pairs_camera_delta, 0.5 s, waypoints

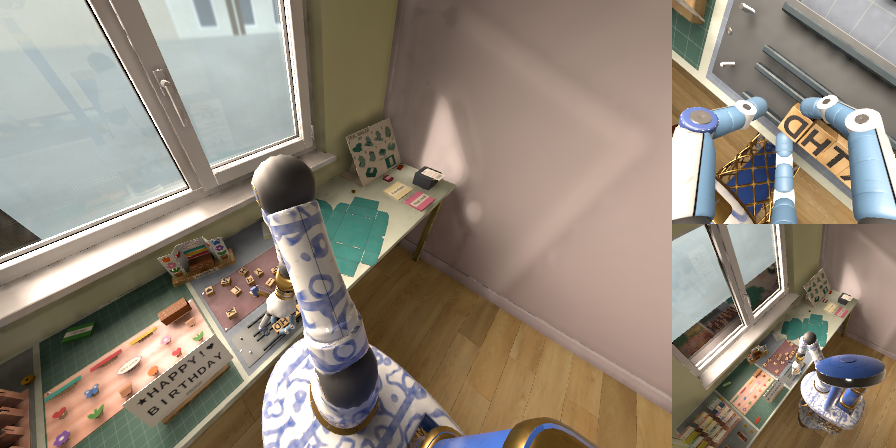R -197 334 721, -30 87 40, 62 -13 77, 35, tips 0 -26 146, 22 13 147, -22 13 146. Base. Head -46 44. Camera 1537, 0 -72 -69

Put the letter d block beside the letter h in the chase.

position x=+0 y=+0 z=+0 grip=+7 thumb thumb_x=+0 thumb_y=-3 thumb_z=+0 index index_x=+3 index_y=+2 index_z=-1 middle middle_x=-3 middle_y=+2 middle_z=-1 | base forward=+0 left=+0 turn_left=+0.0
